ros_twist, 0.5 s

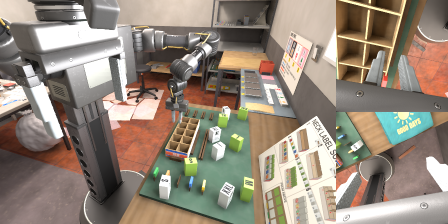R 520 -362 513, 0 0 -100, 0 -100 0, 110. L 352 214 108, 0 1 -100, -98 -22 0, 24. Base. Camera 746 -505 648, -46 73 -51, 85 52 -1

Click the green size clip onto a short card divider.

right_twist: {linear: {x: 0.000, y: 0.000, z: 0.000}, angular: {x: 0.00, y: 0.00, z: 0.00}}
right_gripper: {position: 0.110}
left_twist: {linear: {x: 0.060, y: -0.253, z: -0.005}, angular: {x: -0.01, y: 0.00, z: 0.00}}
left_gripper: {position: 0.024}
cmd_vel: {linear: {x: 0.000, y: 0.000}, angular: {z: 0.000}}
